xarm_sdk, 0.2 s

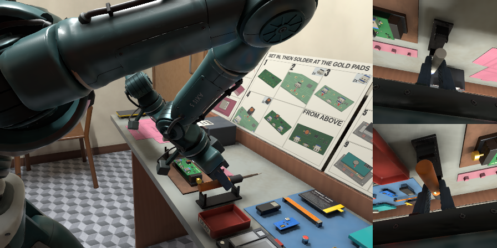R 427 -125 51, 60 1 -80, -1 100 0, 18. L 419 146 64, 55 1 -83, -1 100 1, 14. Base. Camera 94 -622 388, 40 86 -32, 91 -42 2
right.set_servo_cartesian([426.9, -124.5, 50.5, -179.8, 37.2, -179.2])
right.set_gripper_position(136)
left.set_servo_cartesian([419.3, 145.8, 64.2, 179.5, 33.5, -179.5])
left.set_gripper_position(105)
base.move(0.0, 0.0, 0.0)

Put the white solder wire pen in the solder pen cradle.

right.set_servo_cartesian([426.9, -124.4, 50.9, -179.8, 37.2, -179.2])
right.set_gripper_position(0)
left.set_servo_cartesian([422.5, 146.7, 49.7, 179.6, 37.7, -180.0])
left.set_gripper_position(0)
base.move(-0.1, -0.1, 0.0)
